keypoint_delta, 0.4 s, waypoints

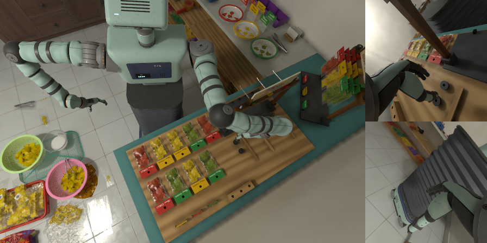R -497 1038 554, 0 100 -1, 82 1 57, 81, tips 13 -10 103, 18 89 104, 3 90 105. L 347 860 297, 4 100 1, 100 -4 9, 42, tips 12 -12 104, 18 -66 106, 4 -67 105. Base. Camera 1749, 4 91 41, 100 -4 0

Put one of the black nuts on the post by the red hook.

R500500500 L492531505487503490495498504t500499500i500500500m500500500 B500500500
